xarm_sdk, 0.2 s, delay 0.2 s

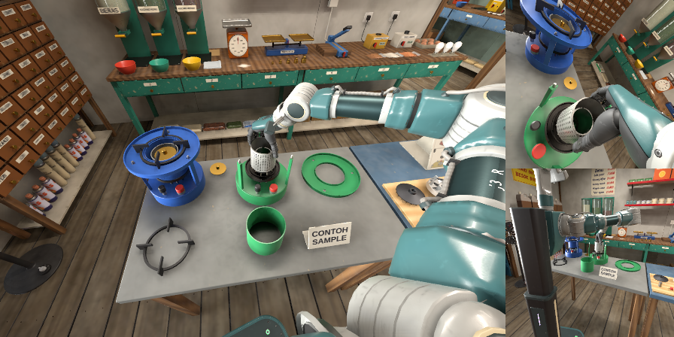R 561 -256 206, -1 -2 -100, 89 46 -2, 85, tips 15 -7 124, 21 93 125, 4 94 125, -13 89 122, -27 85 110. Base. Head -23 48. Camera 126 -36 643, 61 -26 -75, -39 -92 0
arm.set_servo_cartesian([561.4, -255.5, 205.9, -179.1, 0.9, 117.2])
arm.set_gripper_position(757)
arm.move_thumb(15.1, -7.1, 124.4)
arm.move_index(20.9, 93.0, 125.3)
arm.move_middle(3.6, 93.7, 125.3)
arm.move_ring(-12.6, 89.0, 121.8)
arm.move_little(-26.6, 85.3, 110.3)
base.move(0.0, 0.0, 0.0)
head.move(-22.9, 48.0)

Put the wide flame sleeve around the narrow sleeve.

arm.set_servo_cartesian([561.0, -255.4, 201.0, -179.1, 0.9, 117.0])
arm.set_gripper_position(621)
arm.move_thumb(14.5, 13.0, 127.4)
arm.move_index(20.8, 79.5, 125.6)
arm.move_middle(3.8, 84.0, 124.8)
arm.move_ring(-12.4, 87.7, 121.8)
arm.move_little(-27.1, 87.4, 109.0)
